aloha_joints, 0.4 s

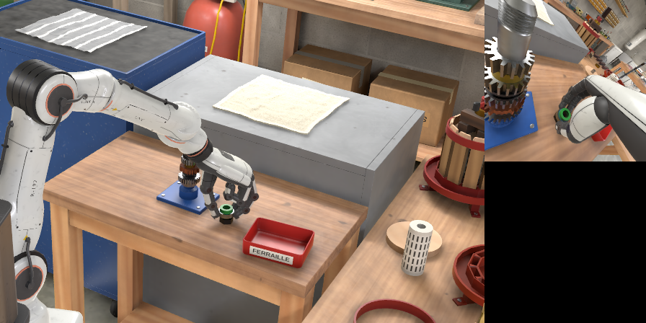R joints 33 10 112 -48 35 52, 533 -366 34, 0 0 -100, 43 -90 1, 29, tips 21 42 176, 34 92 177, 9 92 177, -15 61 79, -31 60 72. Torso joints 351. Camera -1147 -523 1088, 88 7 -48, 11 -99 7
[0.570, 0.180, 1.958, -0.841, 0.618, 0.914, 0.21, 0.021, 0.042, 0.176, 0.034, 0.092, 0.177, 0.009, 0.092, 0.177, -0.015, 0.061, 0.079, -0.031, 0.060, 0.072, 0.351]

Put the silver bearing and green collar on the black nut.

[0.569, 0.191, 1.968, -0.863, 0.599, 0.951, 0.10, 0.022, 0.051, 0.174, 0.033, 0.088, 0.177, 0.009, 0.087, 0.176, -0.014, 0.061, 0.079, -0.031, 0.060, 0.072, 0.351]
